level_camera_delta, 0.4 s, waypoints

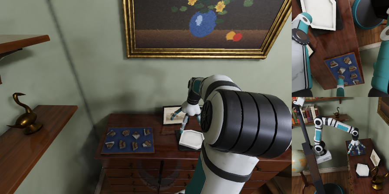R 249 534 517, 0 100 0, -95 0 -31, 158, tips 0 -90 147, 113 -37 129, 53 73 147, -53 73 147, -113 -37 129. Base. Camera 813, 0 56 83, 100 0 0

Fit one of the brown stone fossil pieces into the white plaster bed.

R472511507500512500483t500513500i501500500m493490500r507490500l499500500 B500500500
